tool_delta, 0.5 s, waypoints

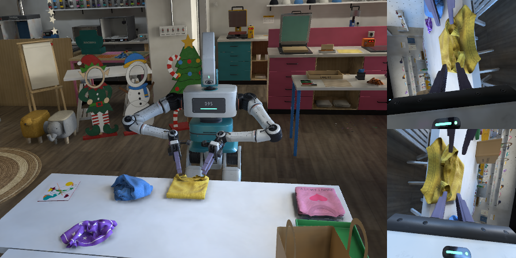R -117 904 1764, 14 41 -90, -7 -90 -42, 26. L 21 904 1742, -43 41 -80, 7 90 43, 26. Base. Camera 1725, -1 35 94, 100 4 0

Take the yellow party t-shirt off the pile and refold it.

R510487469497500499500 L509513469503500501500 B500500500
